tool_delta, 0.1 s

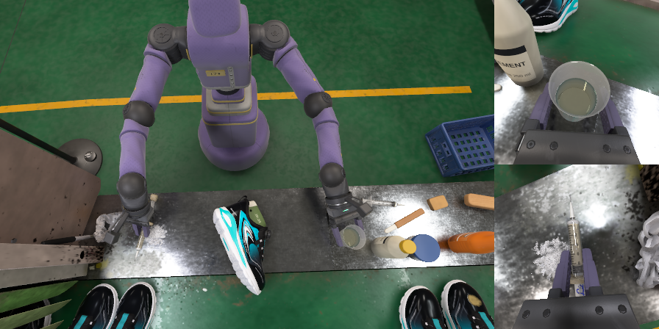R -303 758 53, -11 83 -55, -98 0 20, 15. L 274 729 36, 30 36 -88, -95 0 -32, 54. Camera 776, -1 95 32, 100 1 0

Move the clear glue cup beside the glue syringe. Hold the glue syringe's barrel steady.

R500500500500500500485 L516503473500500500495
